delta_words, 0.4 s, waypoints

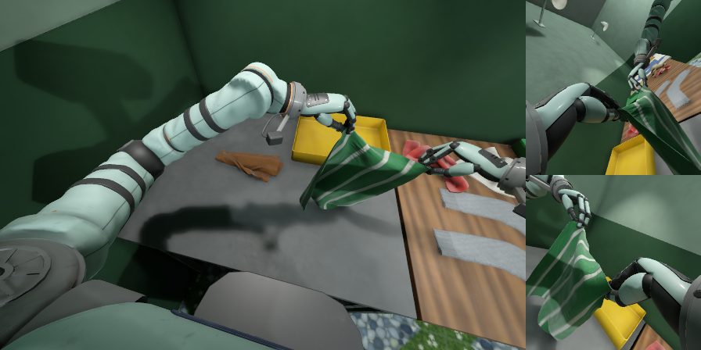R 338 339 257, -48 83 29, -24 -44 86, 0, tips 10 35 104, 18 38 104, 4 41 105. L 160 278 311, 57 82 2, -82 57 -5, 0, tips 11 -44 103, 19 -50 105, 4 -44 103. Base. Head 14 49. Camera 1382, -2 81 58, 100 3 0

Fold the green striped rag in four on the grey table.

R right 33 up 36 away 28 tipaway 7 cw 6 tipright 8t507532481i496479487m500488493 L right 20 down 3 away 25 ccw 2 tipleft 3t506472483i497520491m500507497 B500500500 E499500
